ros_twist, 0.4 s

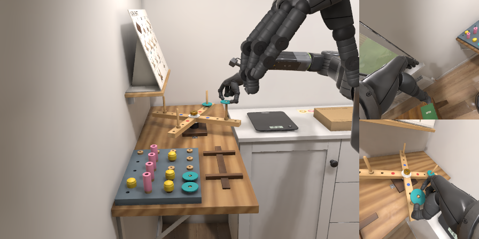R 397 -539 148, 21 14 -97, 57 -82 1, 27, tips 17 18 107, 16 76 108, 6 45 63, -10 42 56, -22 42 51. L 364 328 443, 0 0 -100, -100 0 0, 96, tips 15 12 123, 21 -106 124, 4 -106 125, -13 -107 122, -28 -104 102. Base. Camera 472 685 526, 10 -93 -34, -100 -8 -5

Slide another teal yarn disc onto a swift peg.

right_twist: {linear: {x: -0.001, y: 0.000, z: -0.022}, angular: {x: 0.00, y: 0.00, z: 0.00}}
right_gripper: {position: 0.012}
right_thumb: {thumb_x: 0.000, thumb_y: 0.000, thumb_z: 0.000}
right_index: {index_x: 0.000, index_y: 0.000, index_z: 0.000}
right_middle: {middle_x: 0.000, middle_y: 0.000, middle_z: 0.000}
right_ring: {ring_x: 0.000, ring_y: 0.000, ring_z: 0.000}
right_little: {little_x: 0.000, little_y: 0.000, little_z: 0.000}
left_twist: {linear: {x: 0.000, y: 0.000, z: 0.000}, angular: {x: 0.00, y: 0.00, z: 0.00}}
left_gripper: {position: 0.096}
left_thumb: {thumb_x: 0.000, thumb_y: 0.000, thumb_z: 0.000}
left_index: {index_x: 0.000, index_y: 0.000, index_z: 0.000}
left_middle: {middle_x: 0.000, middle_y: 0.000, middle_z: 0.000}
left_ring: {ring_x: 0.000, ring_y: 0.000, ring_z: 0.000}
left_little: {little_x: 0.000, little_y: 0.000, little_z: 0.000}
cmd_vel: {linear: {x: 0.000, y: 0.000}, angular: {z: 0.000}}
